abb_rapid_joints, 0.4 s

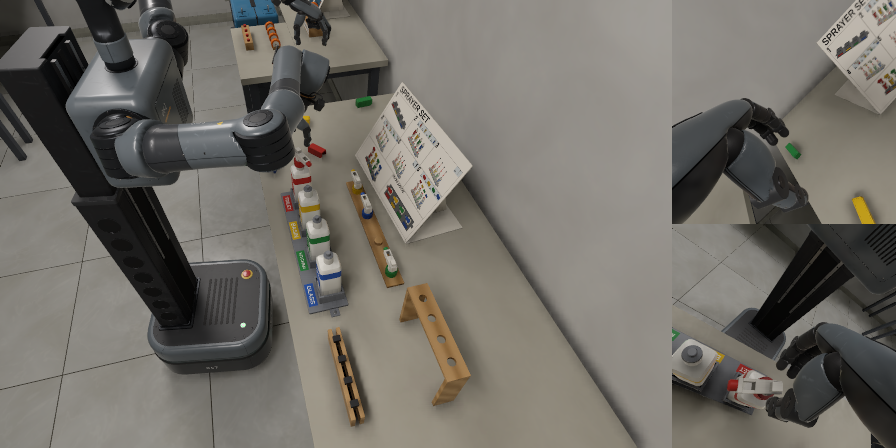R joints 95 38 -78 107 122 -86 -97, 412 39 994, 24 2 -97, -97 -4 -24, 36, tips 17 21 123, 26 73 124, 6 73 125, -13 40 67. L joints 72 128 -75 126 100 -44 18, 473 472 1081, 0 0 -100, -100 0 0, 68, tips 17 -4 124, 27 -89 125, 6 -89 125, -13 -41 66. Torso joints 646. Base. Camera 450 -871 1720, 5 64 -76, 100 -8 0
T_ROB_R: MoveAbsJ [94.9,37.8,-78.1,107.4,122.5,-85.9,-96.5], vmax, fine, tool0;
T_ROB_R: g_MoveTo 35.7;
T_ROB_R: Set_thumb [17.0,20.6,123.2];
T_ROB_R: Set_index [25.9,73.1,124.5];
T_ROB_R: Set_middle [5.6,72.7,124.6];
T_ROB_R: Set_ring [-13.1,40.0,66.6];
T_ROB_L: MoveAbsJ [71.6,128.3,-75.5,125.5,100.0,-44.2,17.8], vmax, fine, tool0;
T_ROB_L: g_MoveTo 68.3;
T_ROB_L: Set_thumb [16.7,-4.2,123.7];
T_ROB_L: Set_index [27.4,-89.0,124.7];
T_ROB_L: Set_middle [5.6,-88.9,124.7];
T_ROB_L: Set_ring [-13.1,-40.5,66.4];
Set_torso [645.7];
Set_base [0.0,0.0,0.0];

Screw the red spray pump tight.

T_ROB_R: MoveAbsJ [97.0,34.2,-79.3,107.5,119.2,-94.4,-120.4], vmax, fine, tool0;
T_ROB_R: g_MoveTo 35.8;
T_ROB_R: Set_thumb [17.1,20.7,123.2];
T_ROB_R: Set_index [25.8,73.0,124.5];
T_ROB_R: Set_ring [-13.1,40.0,66.7];
T_ROB_L: MoveAbsJ [71.6,128.2,-75.4,125.5,100.0,-44.3,17.9], vmax, fine, tool0;
T_ROB_L: g_MoveTo 68.4;
T_ROB_L: Set_thumb [16.6,-3.6,123.7];
T_ROB_L: Set_index [27.6,-89.2,124.7];
T_ROB_L: Set_middle [5.6,-88.7,124.7];
T_ROB_L: Set_ring [-13.3,-40.6,65.9];
Set_base [-0.2,0.0,0.0];
